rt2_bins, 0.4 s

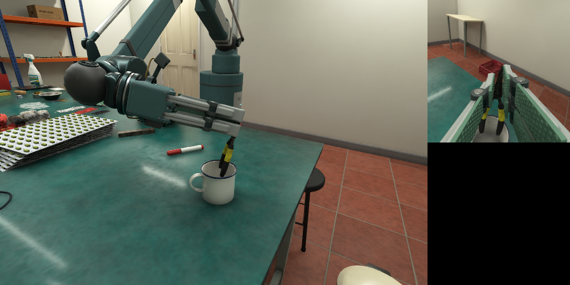R 557 -900 200, 79 55 -25, 60 -79 14, 14. Camera 776 -1317 346, -49 78 -39, 84 54 2

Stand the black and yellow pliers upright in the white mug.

0 129 129 92 128 127 128 255
